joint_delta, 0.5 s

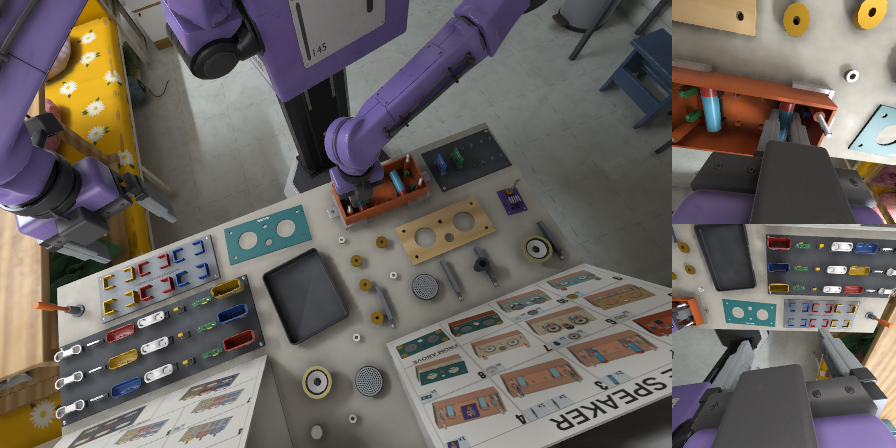R joints 161 -16 -59 110 52 -89 -38, 334 -482 287, 0 0 -100, 0 -100 0, 94. L joints 105 -9 68 89 84 79 -124, 366 -137 24, 0 0 -100, -22 -98 0, 16. Torso joints 636. Base. Camera 643 -291 685, -36 11 -93, 54 83 -11

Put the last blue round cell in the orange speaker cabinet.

R497503501496501499502500 L492496493493498496499484 B500500500
